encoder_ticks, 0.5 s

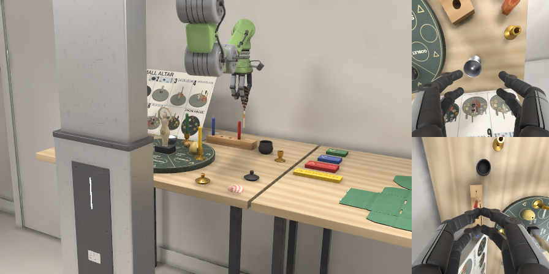R joints -12 17 56 38 123 144 -45, 592 -89 212, 0 0 -100, -100 0 0, 0, tips 18 -4 146, 18 7 146, -18 6 146, -18 -4 146. L joints 27 -14 67 55 52 -137 -75, 455 384 132, -1 0 -100, 18 98 0, 64, tips 18 40 147, 18 -40 147, -18 -40 146, -18 40 146. Torso joints 780. Base. Camera -1115 -901 563, 84 48 -27, 50 -87 1
1911,2246,2681,2478,3449,3684,1538,0,18,-4,146,18,7,146,-18,6,146,-18,-4,146,2350,1887,2805,2672,2635,490,1194,64,18,40,147,18,-40,147,-18,-40,146,-18,40,146,780,0,0,2048

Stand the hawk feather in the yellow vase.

1910,2234,2693,2482,3444,3690,1533,0,18,14,136,18,-17,132,-18,-18,132,-18,20,131,2352,1877,2811,2679,2638,488,1194,64,18,40,146,18,-41,147,-18,-40,146,-18,40,146,780,-77,36,2046
